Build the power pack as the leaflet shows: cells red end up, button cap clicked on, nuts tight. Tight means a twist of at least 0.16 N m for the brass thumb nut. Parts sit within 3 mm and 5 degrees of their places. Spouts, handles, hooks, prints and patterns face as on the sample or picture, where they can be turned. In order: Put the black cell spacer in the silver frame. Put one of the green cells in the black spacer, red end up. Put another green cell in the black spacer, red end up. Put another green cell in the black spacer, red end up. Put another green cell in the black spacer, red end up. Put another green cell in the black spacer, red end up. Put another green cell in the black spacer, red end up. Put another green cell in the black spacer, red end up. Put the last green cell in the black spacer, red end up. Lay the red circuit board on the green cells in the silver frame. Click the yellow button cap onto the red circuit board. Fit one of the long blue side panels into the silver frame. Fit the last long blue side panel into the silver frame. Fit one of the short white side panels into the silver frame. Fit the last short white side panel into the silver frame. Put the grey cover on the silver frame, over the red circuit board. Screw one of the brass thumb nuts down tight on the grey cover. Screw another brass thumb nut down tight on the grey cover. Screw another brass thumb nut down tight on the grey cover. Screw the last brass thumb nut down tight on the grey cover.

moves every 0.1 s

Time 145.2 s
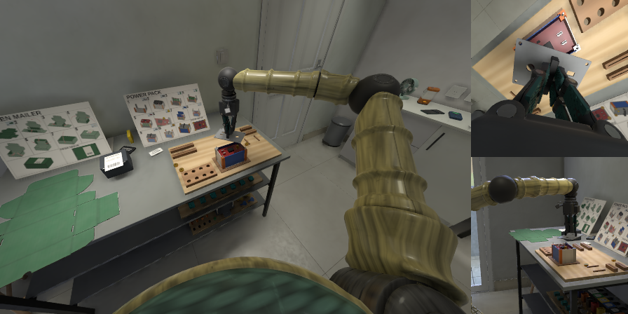C542 R492607418499600500404499529012e601545366

R501503492500481500500
R501503492500481500500
R500503491500481500500
R500504491500481500500
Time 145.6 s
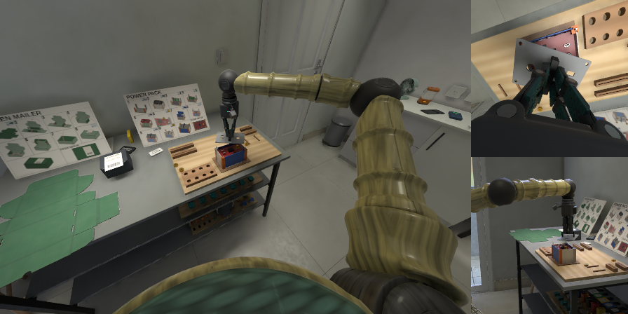C542 R493608414499600500400499501012e603547366

R501504492500481499500
R501505492500481500500
R500505491500481500500
R500506491500481500500
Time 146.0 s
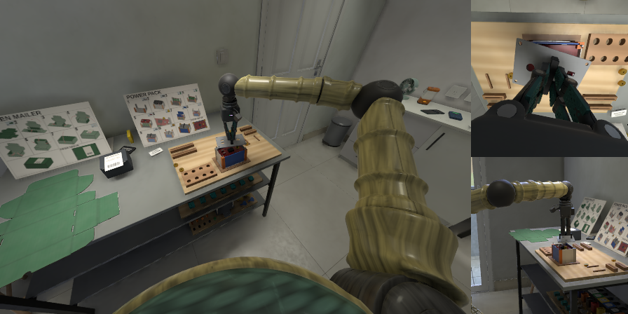C542 R493611410499600500404499472012e605548366

R500507492500482500500
R500508494500486500500
R501508496500490500500
R500507498500494500500
